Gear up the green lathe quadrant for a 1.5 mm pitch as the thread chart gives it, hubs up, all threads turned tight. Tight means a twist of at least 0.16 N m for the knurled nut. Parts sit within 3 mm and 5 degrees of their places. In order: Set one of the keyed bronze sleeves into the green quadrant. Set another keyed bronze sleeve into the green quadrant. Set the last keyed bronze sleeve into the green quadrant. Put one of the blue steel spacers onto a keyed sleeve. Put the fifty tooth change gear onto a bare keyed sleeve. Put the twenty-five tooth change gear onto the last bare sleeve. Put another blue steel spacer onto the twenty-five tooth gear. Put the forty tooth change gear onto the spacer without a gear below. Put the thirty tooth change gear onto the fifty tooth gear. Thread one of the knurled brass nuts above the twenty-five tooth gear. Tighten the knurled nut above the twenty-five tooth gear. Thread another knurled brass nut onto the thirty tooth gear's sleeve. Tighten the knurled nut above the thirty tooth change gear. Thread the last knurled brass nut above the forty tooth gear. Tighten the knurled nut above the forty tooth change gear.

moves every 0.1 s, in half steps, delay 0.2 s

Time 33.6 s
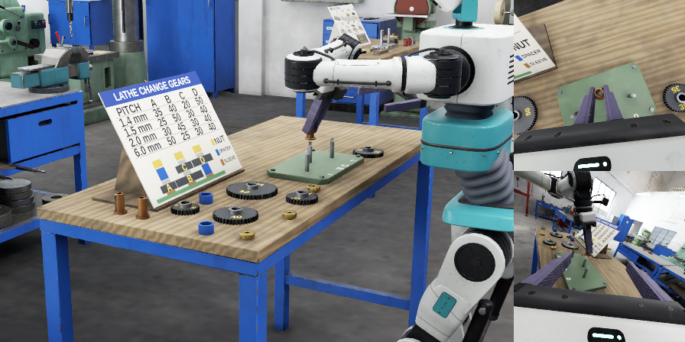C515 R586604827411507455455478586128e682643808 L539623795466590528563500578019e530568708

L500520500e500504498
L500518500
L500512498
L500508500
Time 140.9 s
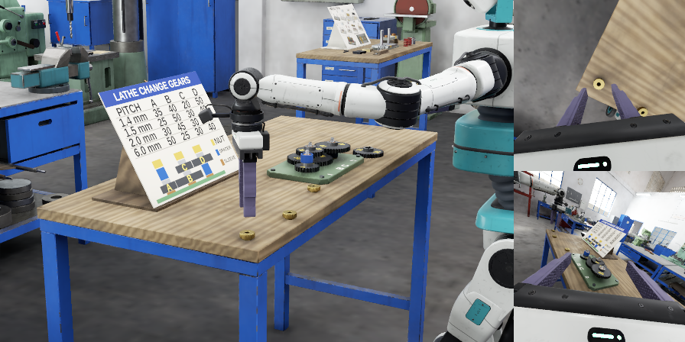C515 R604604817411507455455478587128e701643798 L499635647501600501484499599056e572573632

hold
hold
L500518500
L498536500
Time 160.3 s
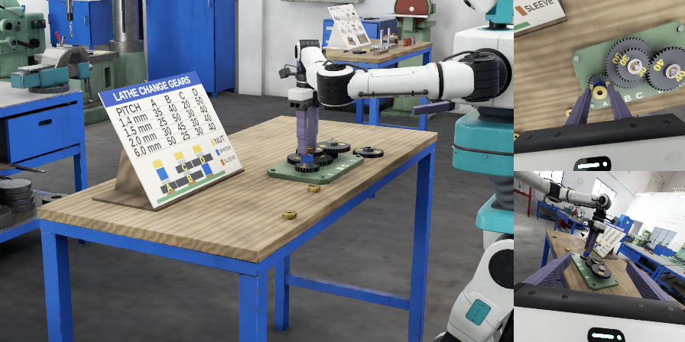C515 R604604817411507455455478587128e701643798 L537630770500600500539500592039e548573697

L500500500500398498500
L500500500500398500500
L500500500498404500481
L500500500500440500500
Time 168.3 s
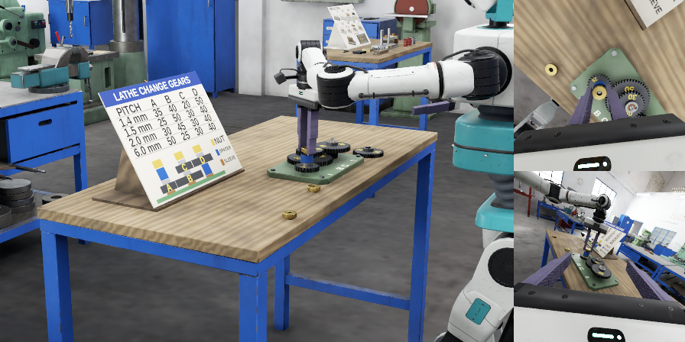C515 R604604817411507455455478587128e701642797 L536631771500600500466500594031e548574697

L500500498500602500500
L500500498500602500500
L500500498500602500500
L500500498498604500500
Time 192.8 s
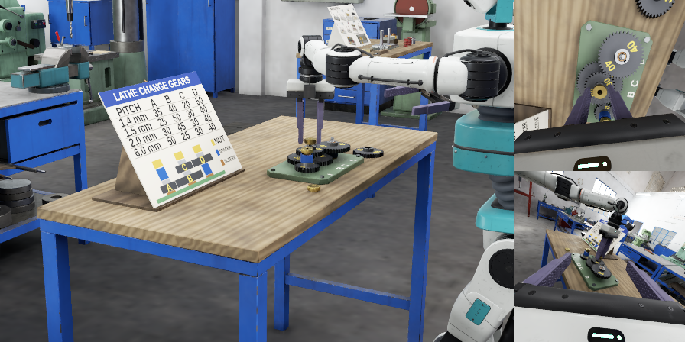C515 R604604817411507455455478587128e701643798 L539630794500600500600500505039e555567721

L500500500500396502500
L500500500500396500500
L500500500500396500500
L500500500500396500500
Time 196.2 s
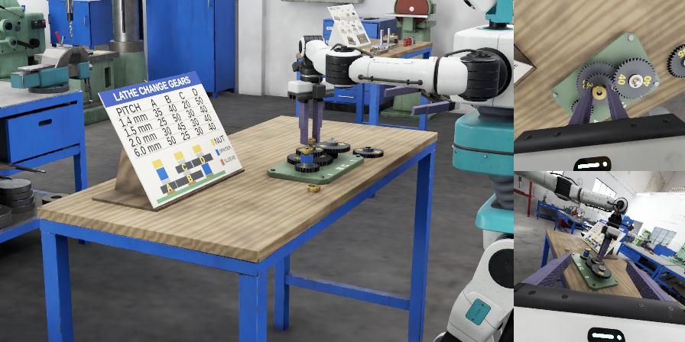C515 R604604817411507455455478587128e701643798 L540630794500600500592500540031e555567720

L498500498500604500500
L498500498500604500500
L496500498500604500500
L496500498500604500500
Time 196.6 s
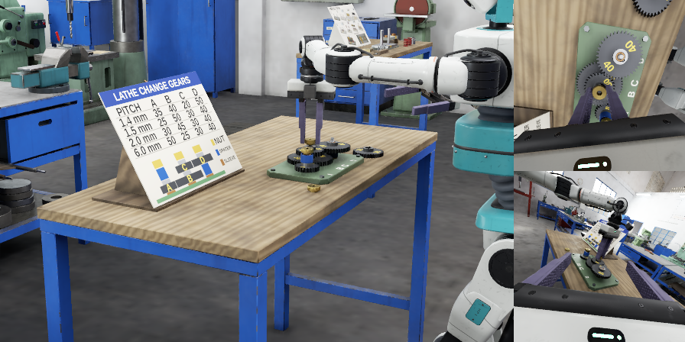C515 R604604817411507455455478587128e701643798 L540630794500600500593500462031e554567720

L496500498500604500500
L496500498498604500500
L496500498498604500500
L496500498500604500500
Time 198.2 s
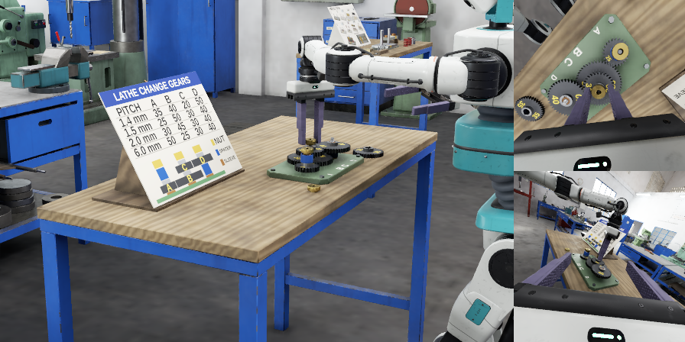C515 R604604817411507455455478587128e701643798 L539630794500600500412500453039e555566721

hold
L500500500500456500500
L500500500500412500500
L500500500500398500500
L500500500500396500500
L500500500500396500500
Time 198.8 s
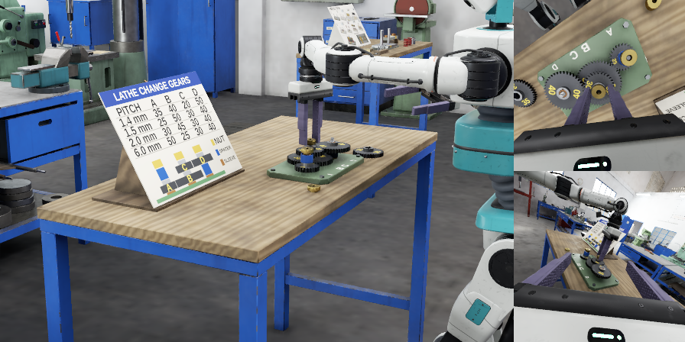C515 R604604817411507455455478587128e701643798 L539630794500600500439500421039e555566721

L500500500500396500500
L502500500500394500500
L502500500500394500500
L500500498500396500500
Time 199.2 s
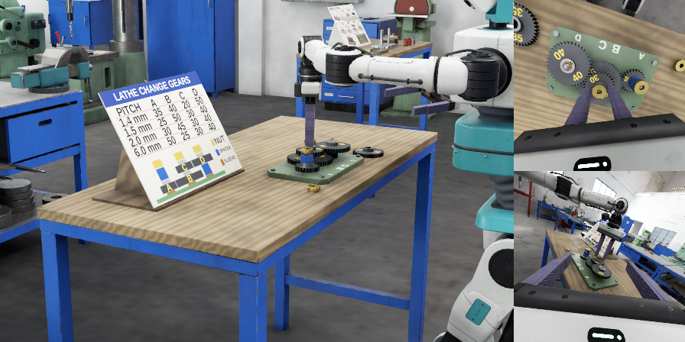C515 R604604817411507455455478587128e701643798 L540630794500600500523500403039e555566721

L500500498500396500500
L500500500500396500500
L500500500500396500500
L500502500500396500500
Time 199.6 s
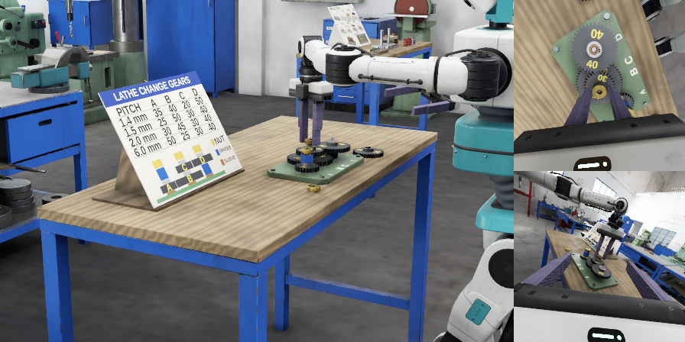C515 R604604817411507455455478587128e701643798 L540630794500600500580500440039e555566720

L500502500500396500500
L500500500500396502500
L500498500500394502500
L500500500500394500500
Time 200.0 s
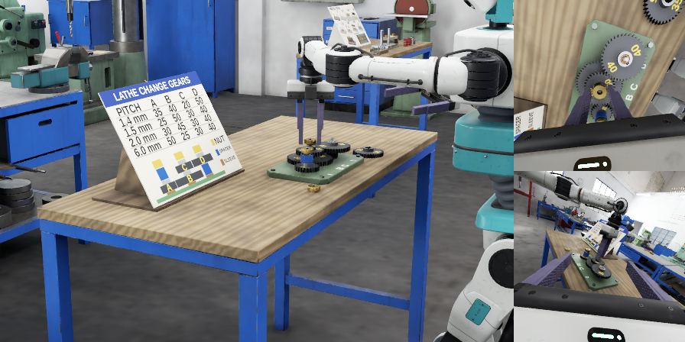C515 R604604817411507455455478587128e701643798 L540630794500600500599500515039e555567720

L498500500500396500500
L500500500500396500500e498508500
L500500500500396500500
L500500500500396500500
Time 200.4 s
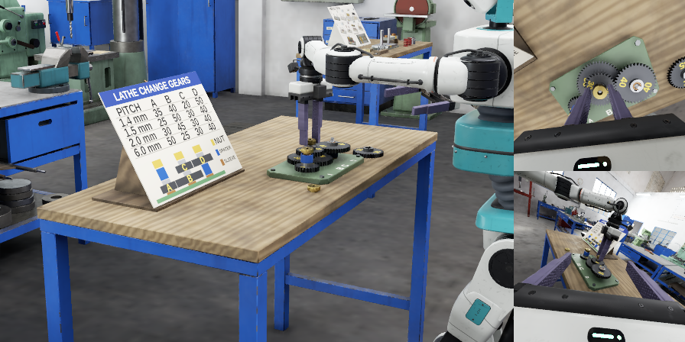C515 R604604817411507455455478587128e701643798 L539630794500600500559500581039e555567720

L500498500500396500500
L500500500500396500500
L500500500500396500500
L500500500500394500500
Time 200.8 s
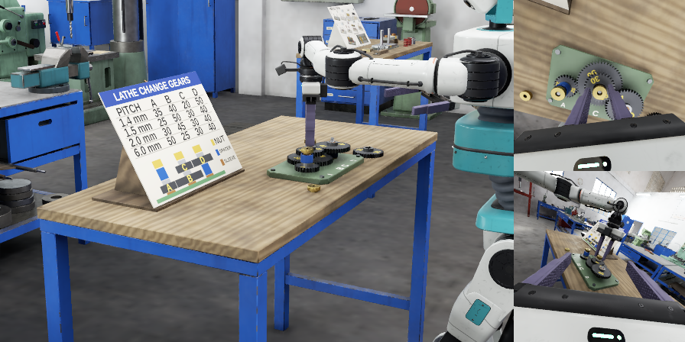C515 R604604817411507455455478587128e701643798 L540630794500600500483500599039e554568720

L500500500500394500500
L500500500500396500500
L500500500498404500481
L500500500498438500500
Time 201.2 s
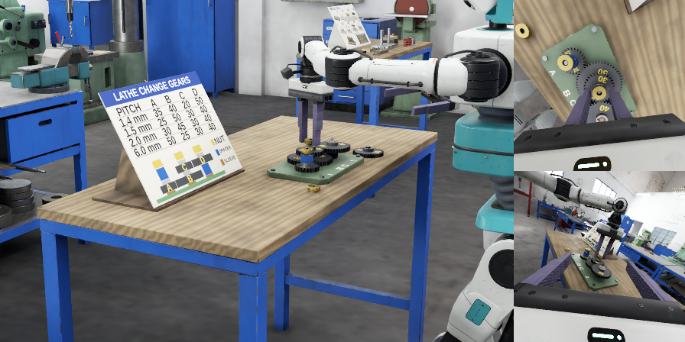C515 R604604817411507455455478587128e701643798 L540630794500600501418500557039e554568720

L500500500500476500500
L498500502502494500500
hold
hold
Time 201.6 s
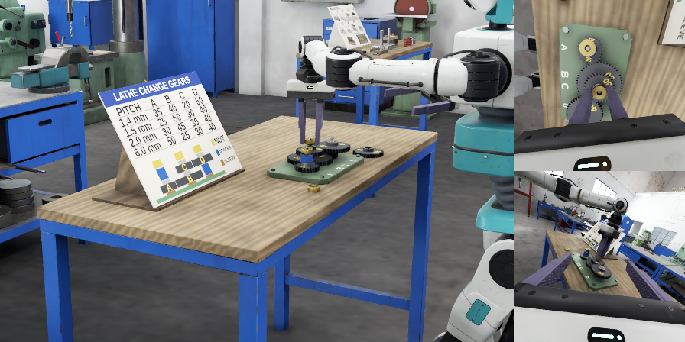C515 R604604817411507455455478587128e701643798 L540630794500600500402500522031e555568720

hold
hold
L498500500500544500500
L498500500500588500500
L498500500500604500500
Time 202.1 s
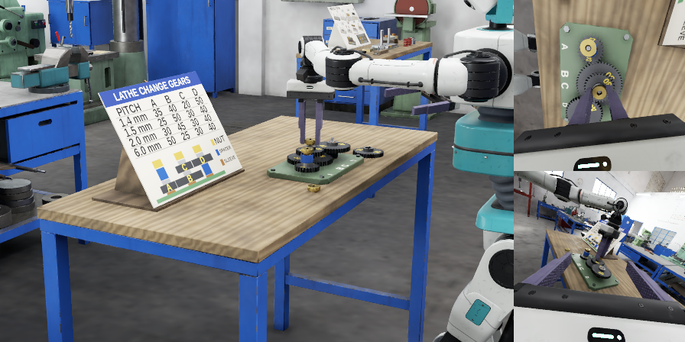C515 R604604817411507455455478587128e701643798 L540630794500600500406500534031e555568720

L498500500500606500500
L498500500500606500500
L500500500500604500500
L500500500500604500500
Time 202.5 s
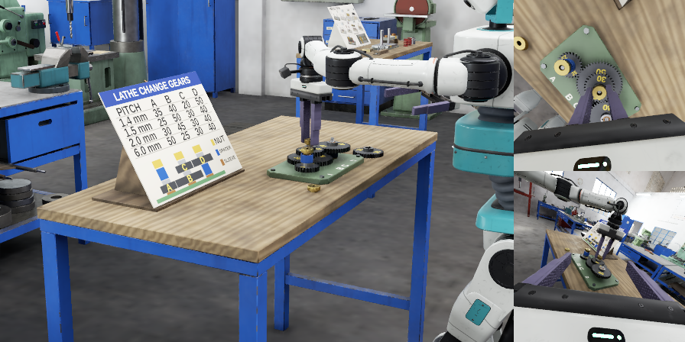C515 R604604817411507455455478587128e701643798 L540630794500600500468500595031e555568721

L500500500500604500500
L500500500500604500500
L500500498500606500500
L500500498500606500500
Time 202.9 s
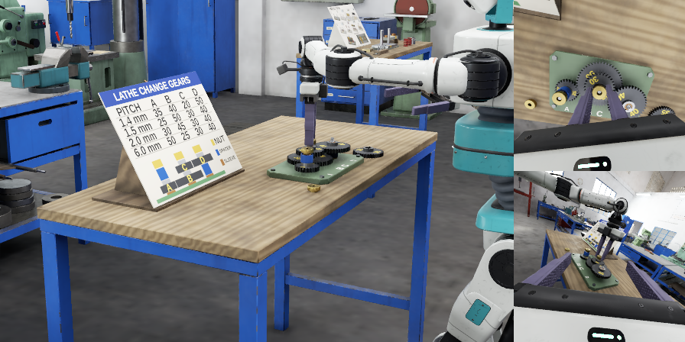C515 R604604817411507455455478587128e701643798 L540630794500600500535500594031e555567721

L500500498500604500500
L498500498500604500500
L498500498500604500500
L498500498500604500500
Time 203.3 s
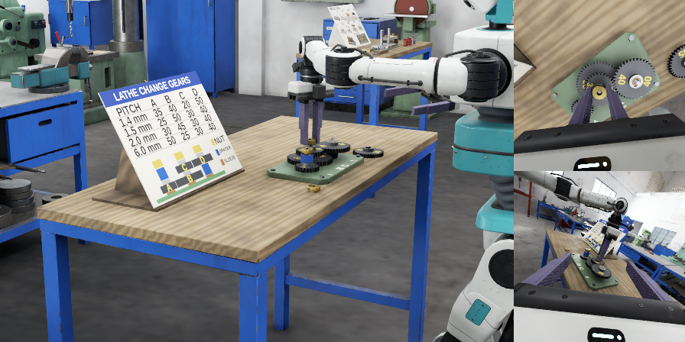C515 R604604817411507455455478587128e701643798 L540630794500600500592500540031e555567720

L498500498500604500500
L498500498500604500500
L498500498498604500500
L496500498498606500500
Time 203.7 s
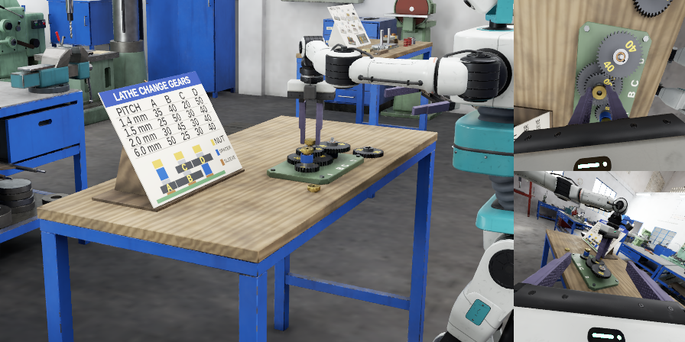C515 R604604817411507455455478587128e701643798 L540630794500600500593500463031e554567720

L496500498500606500500
L496500498500604500500
L496500498498604500500
L496500498500604500500
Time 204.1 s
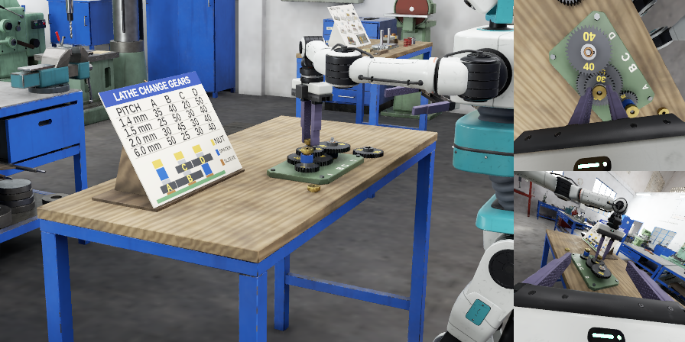C515 R604604817411507455455478587128e701643798 L540630794500600500538500407031e554567720

L496500498500604500500
L496500500500604502500
L496500500500604502500
L496500500500604502500
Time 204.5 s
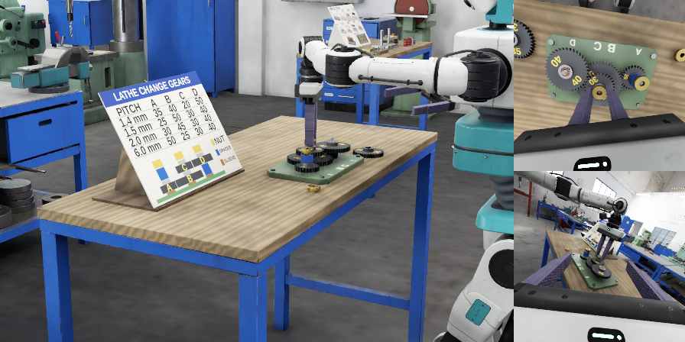C515 R604604817411507455455478587128e701643798 L540630794500600500461500408031e554567720

L496500500500598502510
L496500500500562500508
L496500500500524500500
hold
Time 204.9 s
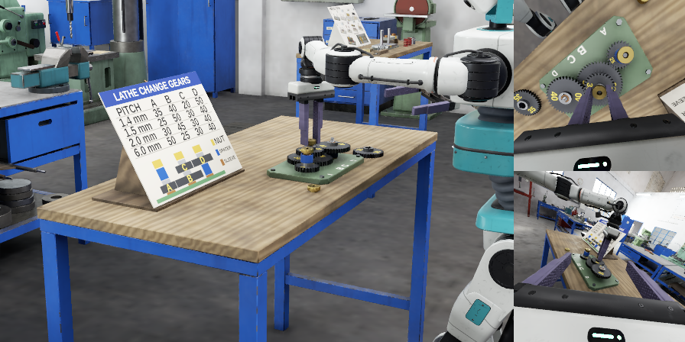C515 R604604817411507455455478587128e701643798 L540630794501600500413501452031e554567720

hold
hold
hold
hold
hold
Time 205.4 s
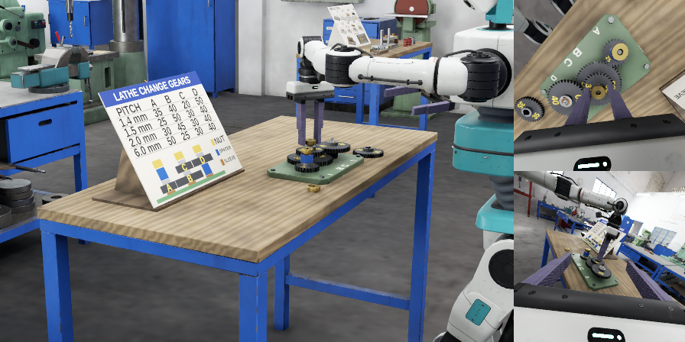C515 R604604817411507455455478587128e701643798 L539630794500600500411500453039e554567720

L500500500500456500500
L500500500500412500500
L500500500500396500500
L500500500500396500500
L500500500500396500500
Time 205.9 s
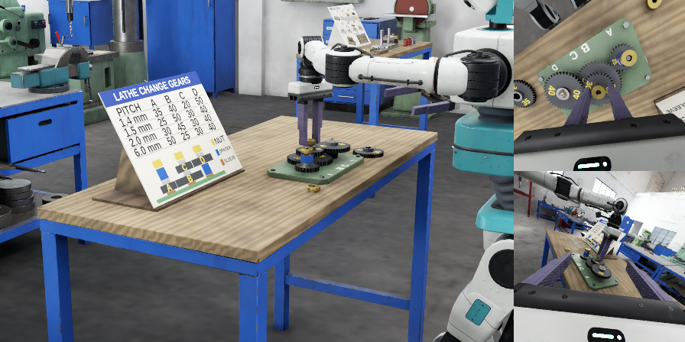C515 R604604817411507455455478587128e701643798 L539630794500600500439500421039e554567720

L500500500500396500500
L500500500500396500500
L502500500500396500500
L502502502500396500500
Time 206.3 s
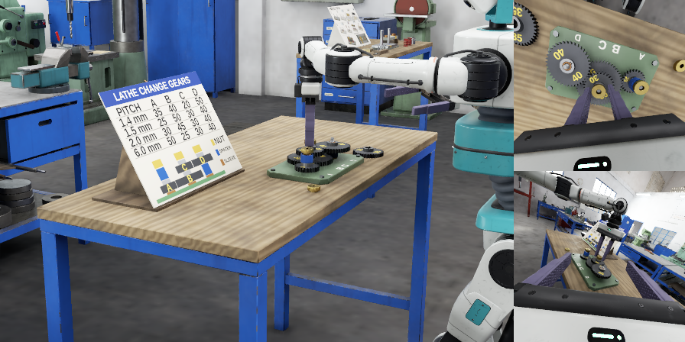C515 R604604817411507455455478587128e701643798 L539630794500600500513500401039e554567720

L500502502500394500500
L500500500500394500500
L500498498500396500500
L500500500500396500500
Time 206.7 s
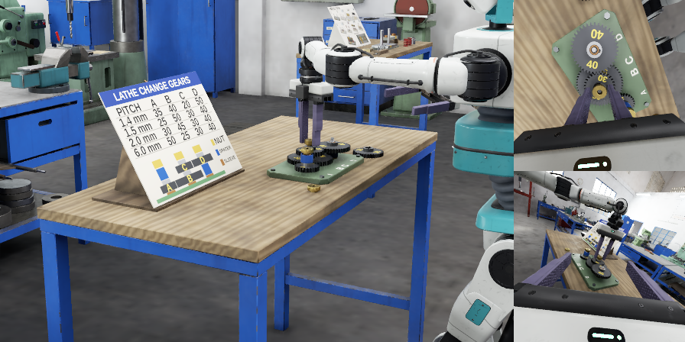C515 R604604817411507455455478587128e701643798 L539631794500600500580500440039e555567720

L500500500500396500500
L500500500500396500500
L500500500500396500500
L500500500500396500500
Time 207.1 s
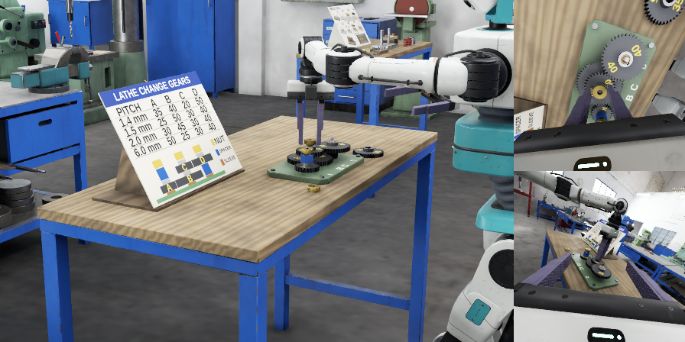C515 R604604817411507455455478587128e701643798 L540630794500600500597500525039e555567720

L500500500500396500500
L500500500500394500500
L500500500500394500500
L500500500500396500500
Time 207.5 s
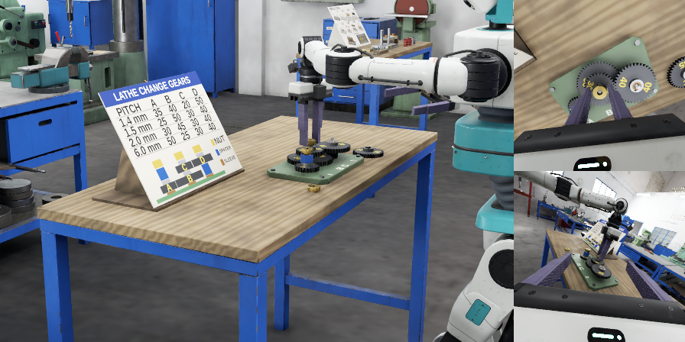C515 R604604817411507455455478587128e701643798 L540630794500600500559500581039e555567720

L500500500500396500500
L500500500500396500500
Re500498500 L500500500500396500500e500508502
L500500500498396500500
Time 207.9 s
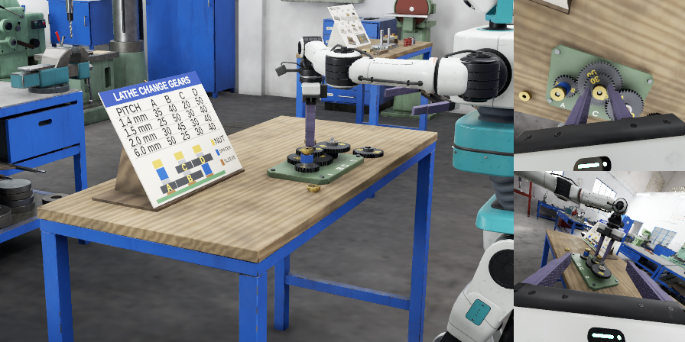C515 R604604817411507455455478587128e701643798 L540630794500600500483500599039e554567720

L500500500498396500500
L500500500500396500500
L500500500500402500481
L500500500500436500500
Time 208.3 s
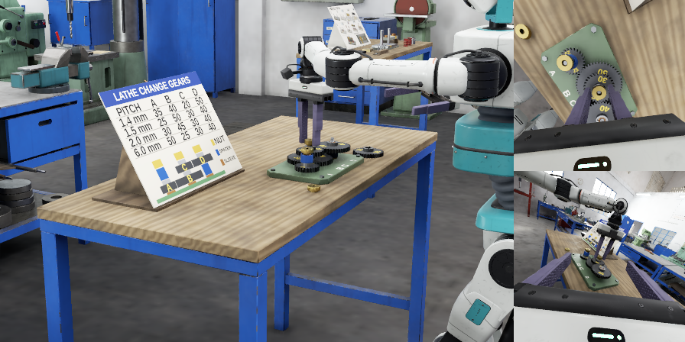C515 R604604817411507455455478587128e701643798 L540630794500600500418500557039e555568720

L500500500500476500500
hold
hold
hold
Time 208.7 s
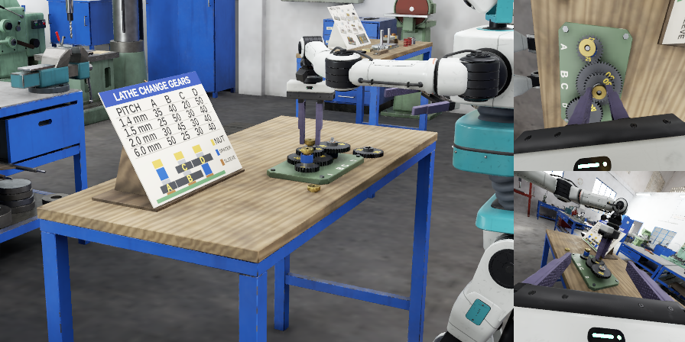C515 R604604817411507455455478587128e701643798 L540630794500600500403500522031e555569720

hold
L498500500500542500500
L498500500500588500500
L498500500500604500500
L498500500500604500500
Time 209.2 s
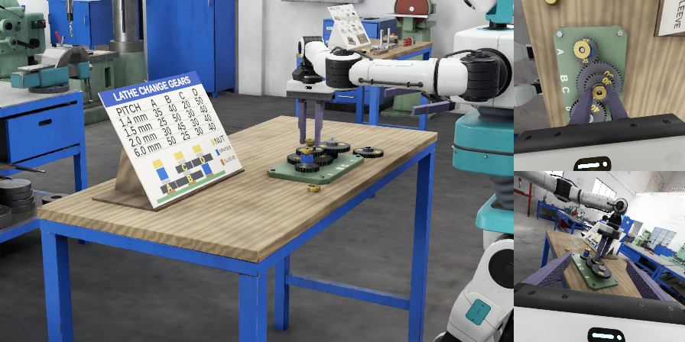C515 R604604817411507455455478587128e701643798 L540630794500600500415500552031e555568720

L498500500500604500500
L498500500500604500500
L498500500500604500500
L498500500500606500500
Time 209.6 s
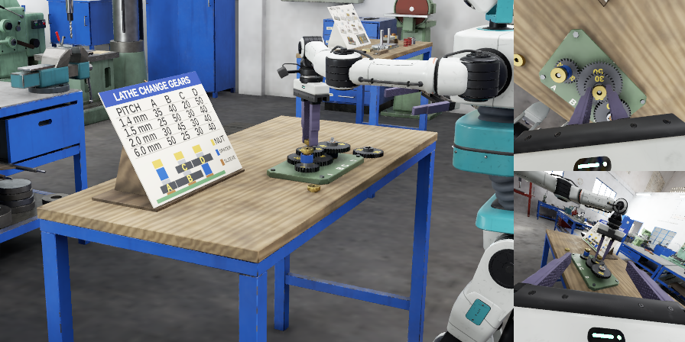C515 R604604817411507455455478587128e701643798 L540630794500600500477500597031e555568721

L498500500500606500500
L498500498500604500500
L498500498500604500500
L498500498500604500500
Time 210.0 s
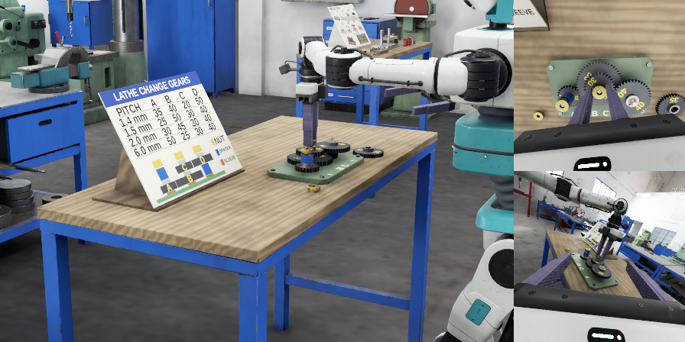C515 R604604817411507455455478587128e701643798 L540631794500600500553500585031e555568721

L498500498500604500500
L498500498500606500500
L498500498500606500500
L498500498500604500500
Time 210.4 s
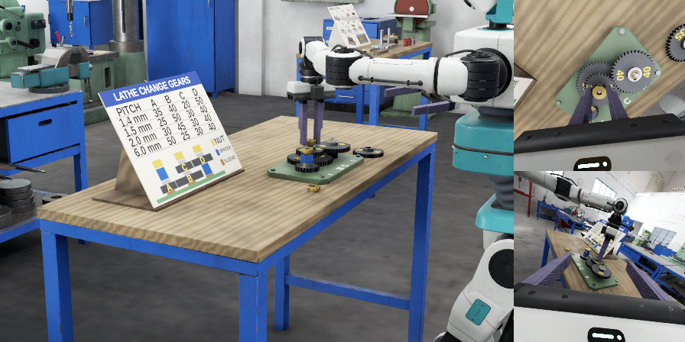C515 R604604817411507455455478587128e701643798 L540631794500600500598500521031e554567720

L498500498500604500500
L498500498500604500500
L498500498500604500500
L496500498500604500500
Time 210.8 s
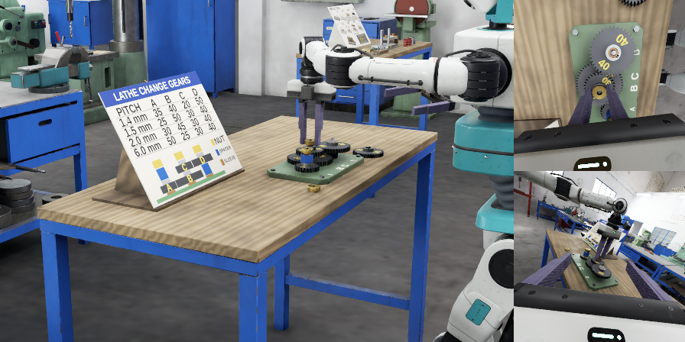C515 R604604817411507455455478587128e701643798 L540631794500600500583500445031e554567720

L496500498498604500500
L496500498498604500500
L496500498500604500500
L496500498500604500500
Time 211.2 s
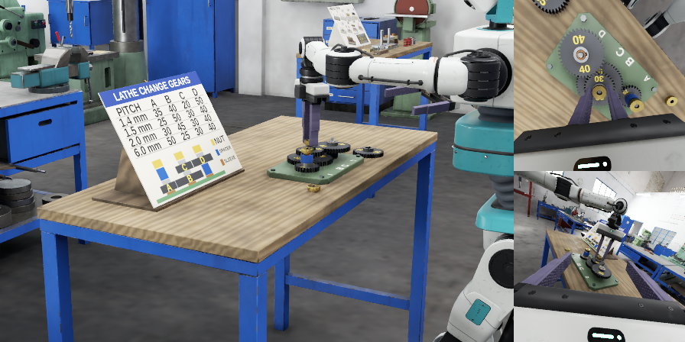C515 R604604817411507455455478587128e701643798 L540631794500600500519500402031e554567720

L496500500500606500500
L496500500500606502500
L496500500500604502500
L496500500500596502510
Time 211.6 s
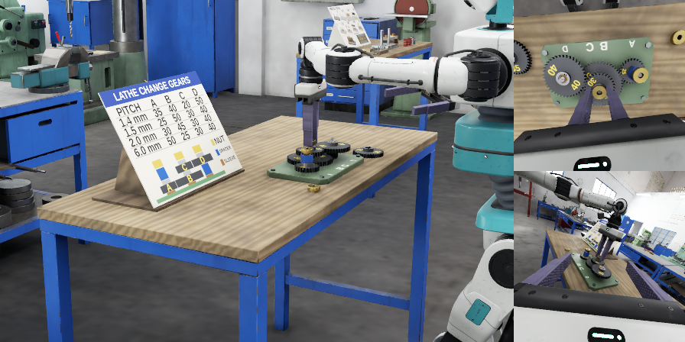C515 R604604817411507455455478587128e701643798 L540631794500600500443500418031e554567720

L496500500500562502508
L496500500500524500500
L500500500500506500500
hold
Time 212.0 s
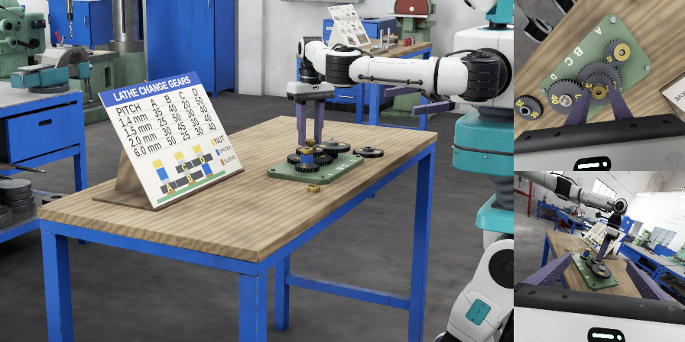C515 R604604817411507455455478587128e701643798 L539631794500600500412500453039e554567720

hold
hold
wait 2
L500500500500456500500
L500500500500410500500
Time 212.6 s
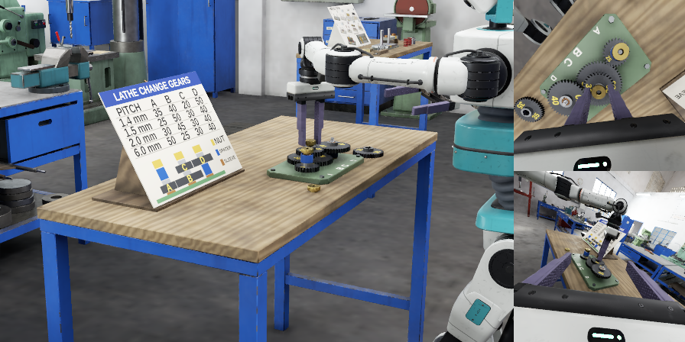C515 R604604817411507455455478587128e701643798 L540631794500600500411500454039e554567720

L500500500500394500500
L500500500500394500500
L500500500500394500500
L500500500500394500500
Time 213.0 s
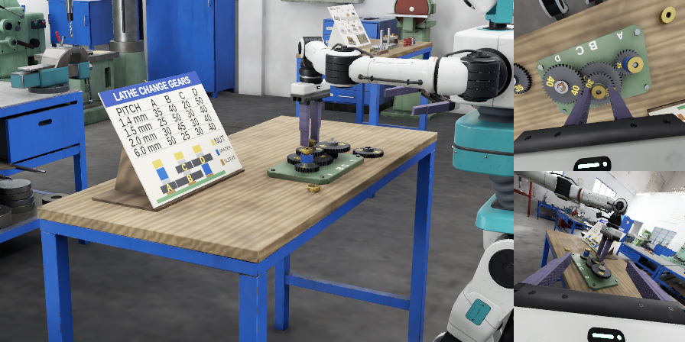C515 R604604817411507455455478587128e701643798 L539631794500600500465500406039e554567720

L500502500500394500500
L500502500500394500500
L500500500500394500500
L500498500500394500500
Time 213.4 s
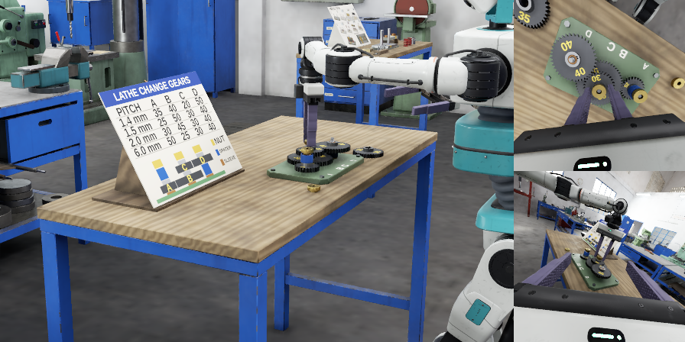C515 R604604817411507455455478587128e701643798 L539631794500600500534500406039e555567720

L500500500500394500500
L500500500500394500500
L500500500500394500500
L500500500500394500500
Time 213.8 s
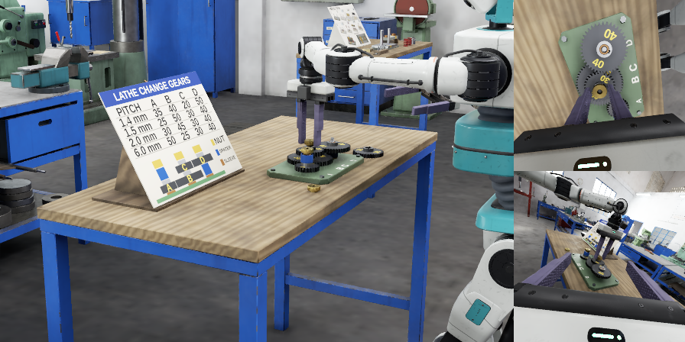C515 R604604817411507455455478587128e701643798 L539631794500600500592500460039e555567721

L500500500500394500500
L500500500500394502500
L500500500500394502500
L500500500500396500500
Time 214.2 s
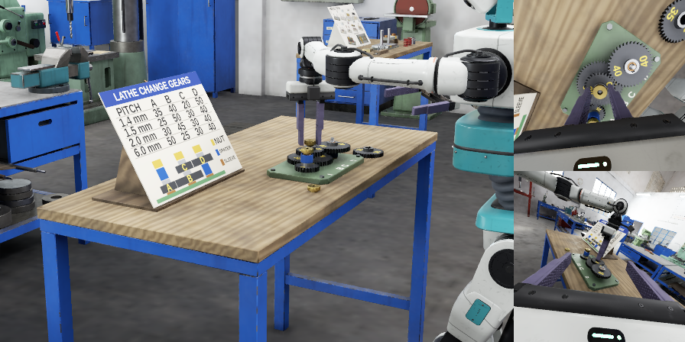C515 R604604817411507455455478587128e701643798 L539631794500600500592500538039e555567721

L500500500500396500500
L500500500500394500500
L500500500500394500500
L500500500500394500500
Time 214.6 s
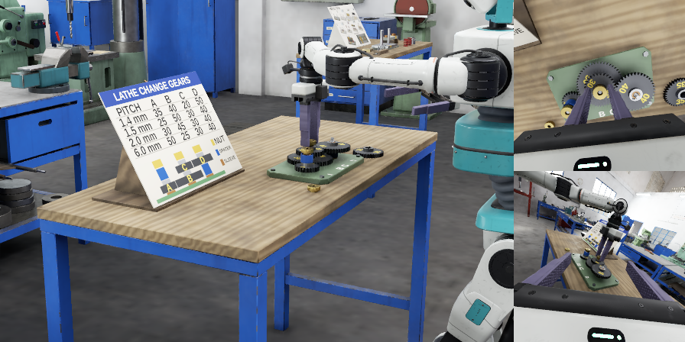C515 R604604817411507455455478587128e701643798 L539631794500600500537500593039e555567720

L500500500500394500500
L500500500500394500500
L500500500500394500500
L500500500500394500500
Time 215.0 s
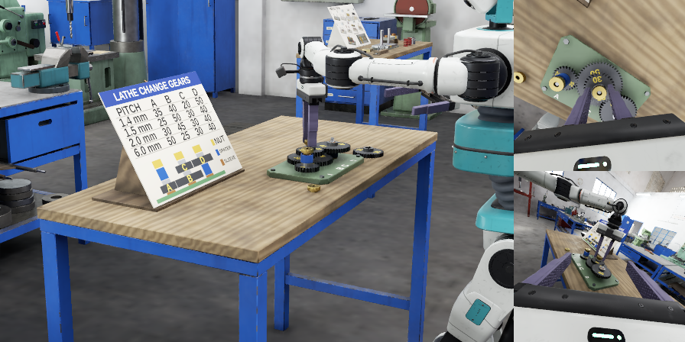C515 R604604817411507455455478587128e701643798 L539631794500600500459500591039e554568720

Re500498500 L500500500500394500500e500508502
L500500500500400500481
L502500500500436500500
L500500500500476500500
